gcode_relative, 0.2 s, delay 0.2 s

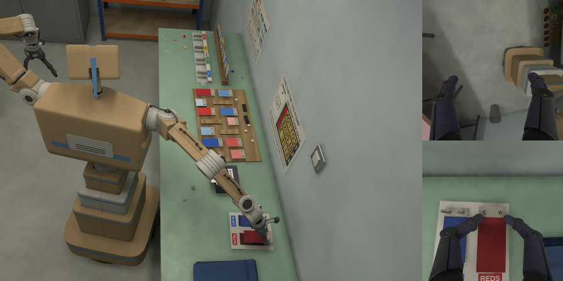R -230 -821 63, 5 -49 -87, -98 -18 4, 37, tips 0 -26 146, 0 28 147. L 288 413 235, 0 0 -100, 0 -100 0, 126, tips 0 75 146, 0 -74 147. Base. Camera -915 -454 1528, 62 -2 -79, 16 -98 15

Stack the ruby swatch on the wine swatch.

T1 G91 G1 X-0.3 Y0.4 Z-4.7 A0.0 B0.0 C0.0 S22.2
